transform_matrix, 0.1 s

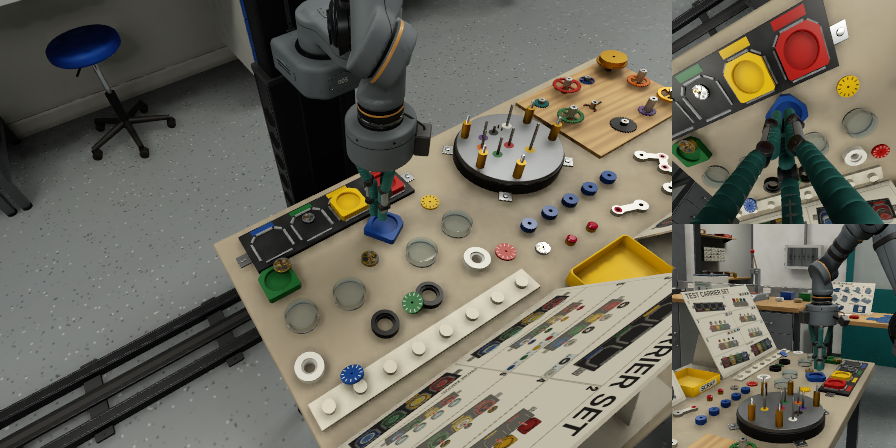R 495 -157 44, -1 0 -100, -31 95 0, 5. Base. Camera 908 -438 616, -58 27 -77, 51 86 -8
matrix: -0.950 -0.312 -0.010 0.495 -0.312 0.950 0.000 -0.157 0.010 0.003 -1.000 0.044; gripper: 0.005
base: 0.000 0.000 0.000

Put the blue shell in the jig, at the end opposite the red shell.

matrix: -1.000 -0.030 -0.010 0.503 -0.030 1.000 0.003 -0.153 0.010 0.003 -1.000 0.039; gripper: 0.007
